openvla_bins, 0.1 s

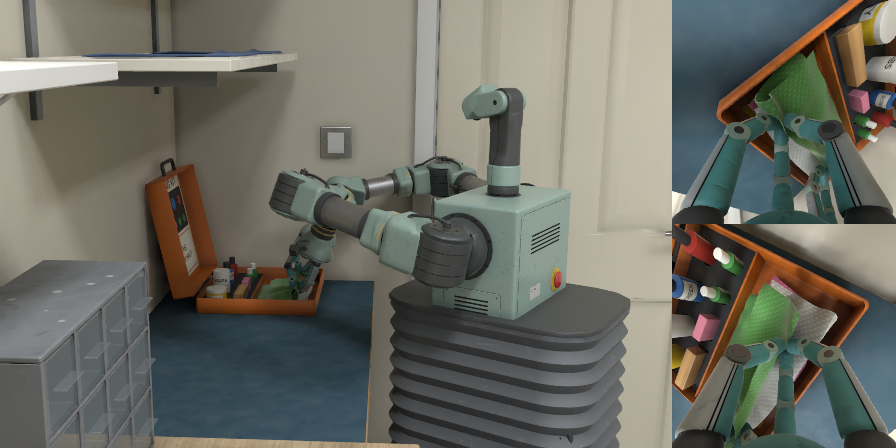R -89 117 2219, -41 81 41, 90 43 4, 2, tips 0 -7 146, 6 7 147, -7 7 146. L -94 151 2069, -40 85 35, -91 -41 -3, 3, tips 0 8 146, 6 -8 147, -7 -8 147. Base. Camera 643, 0 -98 -21

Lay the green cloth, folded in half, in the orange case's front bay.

130 128 129 129 128 130 0 128 128 128 128 128 128 128 128 128 130 128 129 129 129 128 0 128 128 128 128 128 128 128 128 128 128 128 128
